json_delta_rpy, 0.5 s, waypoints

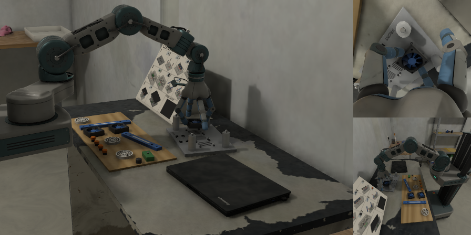R 672 -1 60, 0 0 -100, 95 -32 0, 56, tips 0 -38 154, 94 0 157, 0 36 158, -125 0 137. Base. Camera -310 -1392 641, 51 80 -32, 84 -54 1

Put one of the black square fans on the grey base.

{"arm": {"position": {"x": 0.0, "y": -1.1, "z": -12.8}, "rotation": {"roll": 0.0, "pitch": -0.1, "yaw": 0.0}, "grip": 0.26, "thumb": {"thumb_x": 0.0, "thumb_y": 4.6, "thumb_z": -1.4}, "index": {"index_x": -0.1, "index_y": 0.0, "index_z": 0.0}, "middle": {"middle_x": 0.0, "middle_y": -9.7, "middle_z": -2.8}, "ring": {"ring_x": -0.1, "ring_y": 0.0, "ring_z": -0.1}}}
